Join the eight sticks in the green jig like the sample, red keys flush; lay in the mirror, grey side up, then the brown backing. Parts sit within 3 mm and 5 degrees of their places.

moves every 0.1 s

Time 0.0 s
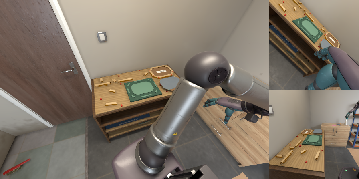C547 R610624320500600500451500587096t515488623i521606624m504606625r487607622l472604602e546540305

R499500500
R499501500
R499504500e500505500
R499510500e500511500
R499516499e500517500
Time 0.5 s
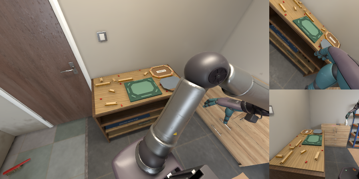C547 R610624321500600500451500587096t515488623i521606624m504606625r487607622l472604602e546540305

R499521499e500521500
R499526500e501524501
R499530500e502526501
R499528500e501526501
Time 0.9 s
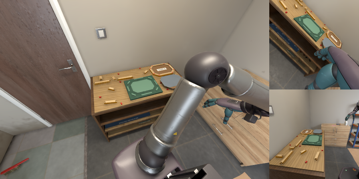C547 R610625321500600500451500587096t515488623i521606624m504606625r487607622l472604602e547541305

R499526499e500526500
R500525499e500526500
R499526500e500526500
R499525500e500525500
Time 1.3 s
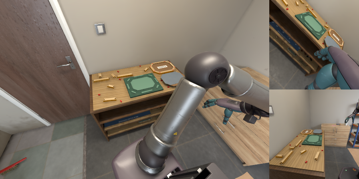C547 R610625320500600500451500587096t515488623i521606624m504606625r487607622l472604602e547541305

R499525500e500525500
R499523500e500525500
R500525499e500525500
R500524499e500525500
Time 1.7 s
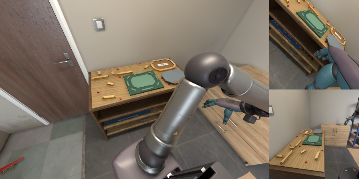C547 R610625320500600500451500587096t515488623i521606624m504606625r487607622l472604602e547541305

R499525499e500525500
R499523500e499525500
R499524500e499525500
R499524500e500525500
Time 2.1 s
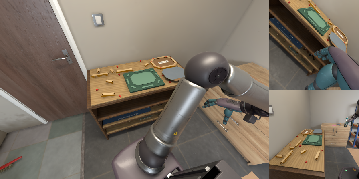C547 R610625320500600500451500587096t515488623i521606624m504606625r487607622l472604602e547541305

R499524500e500525500
R499525500e500525500
R499525500e500525500
R500524500e500525499
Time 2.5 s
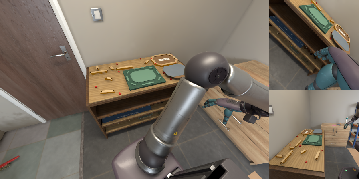C547 R610625321500600500451500587096t515488623i521606624m504606625r487607622l472604602e547541305

R500525499e500525500
R500524499e500525500
R499522499e499524499
R499517500e497522498
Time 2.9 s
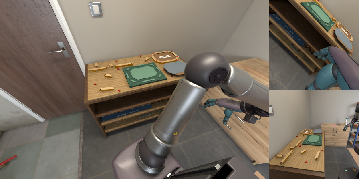C547 R610625320500600500451500587096t515488623i521606624m504606625r487607622l472604602e547541305

R499510500e498515498
Re499508499
hold
hold
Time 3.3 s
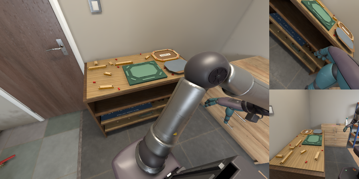C547 R610623320500600500451500587096t515488623i521606624m504606625r487607622l472604602e546540305

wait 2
Rr500497501
Ri501500500m501500500r500476499l501488505
Ri502500500m502500500r501442481l504457504
Ri502500500r502440455l507437480
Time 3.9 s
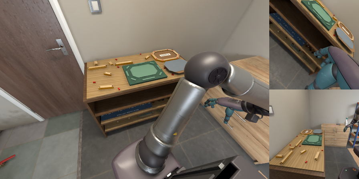C547 R610623320500600500451500587096t515488623i522605624m505606625r487562613l474575609e546540305

Rr503462450l506450456
Rl503478458
Rr501499489l500498476
Rr500500498l500501494
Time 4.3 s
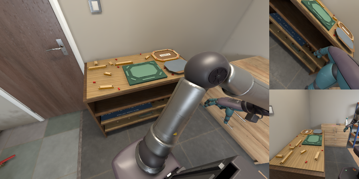C547 R610623320500600500451500587096t515488623i523606624m506606625r490539570l478538562e546540305

R496500501t500508501i501489501m500492500r500501496l500501496
R486501505500501500500t500512501i500485501m500488500
R474501510500502500500t500513501i500487500m500488500
R460501516500503500500t500512500i500489500m500488500
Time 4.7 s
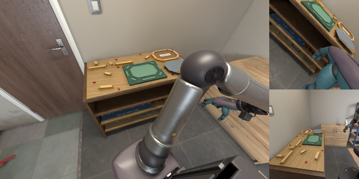C547 R605624323500600500452500588076t515501624i523590625m506594625r490540567l478539560e543539304

R449501521500503500500t500513500i500488500m500488500
R440502525500504500500t500513500i500487500m501488500
R434502527500504500500t500511500i500495500m501488500
R431502528500505500500t500504500i500496500m500495500
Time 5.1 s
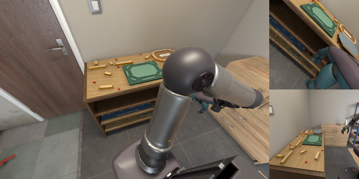C547 R584625332500600500456500590048t515515624i523578625m507579625r490540567l478539560e527532293

R430502528500505500500t500503500m500496500
R430502528501505500500t500500499r500500499
R431502528501505500500t500509499i500495499m500494499r500500498l501500499
R431502528501505500500t500501500i500499500m500499500r500500499l501500500
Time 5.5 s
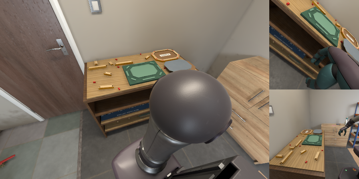C547 R559626342500600500462500592039t515520624i523574625m506575625r490540565l479539559e517530270

R431502529500505500500i500501500
R431502529500505500500r500500501
R431502529500505500500
R431502528501505500500
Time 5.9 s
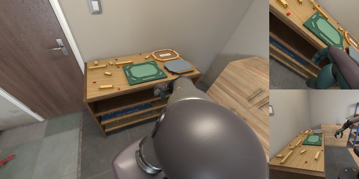C547 R535626352501600499467501594043t515517624i523576625m506576625r490540566l479539560e517531258

R431502529501505501500
R431502529501505501500
R437502526501504501500
R454501519501503501500
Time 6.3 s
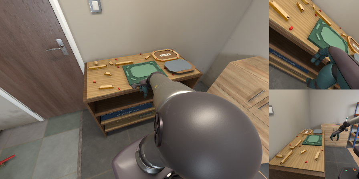C547 R512627362501600500472500596044t515517624i523576625m506576625r490540566l479539560e518531260

R472500511
R484500507
R487500505500501501500
R488500505
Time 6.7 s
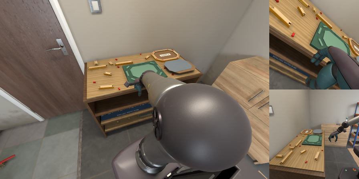C547 R505627365500600500474500596044t515517624i523576625m506576625r490540566l479539560e518530263

R488500505500501500500
R488500505500501500500
R488501505500501500500
R488500505
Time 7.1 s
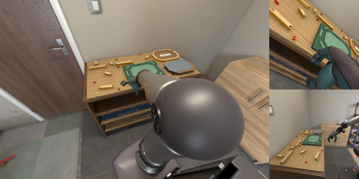C547 R500628366500600500475500597044t515517624i523576625m506576625r490540566l479539560e518530265

R488500505500501500500e490499506
R488500506e487500505
R488501506500502500500e486500506
R486501506e487500507
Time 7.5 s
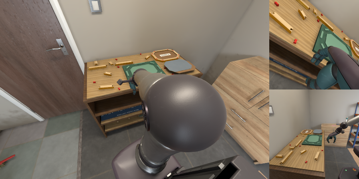C547 R496628368500600500476500597044t515517624i523576625m506576625r490540566l479539560e515530267

R486500506e488500506
R486500506e489500506
R487500505500501500500e489501506
R487501505e489500506
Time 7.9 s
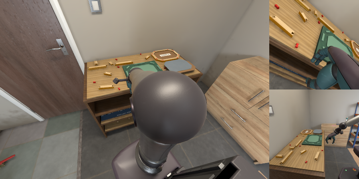C547 R491628370501600500477500597044t515517624i523576625m506576625r490540566l479539560e511530269

R487500505e489501506
R487500506500501501500e487501505
R487500505e479503503
R486501505500501500500e466506501
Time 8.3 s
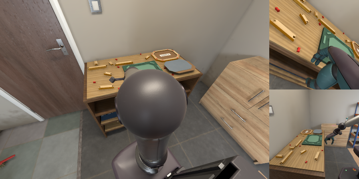C547 R486628372500600500479500598044t515517624i523576625m506576625r490540566l479539560e505530271

R483500506500501500500e451511497
R487500504e459511497
R493500502e477507498
hold
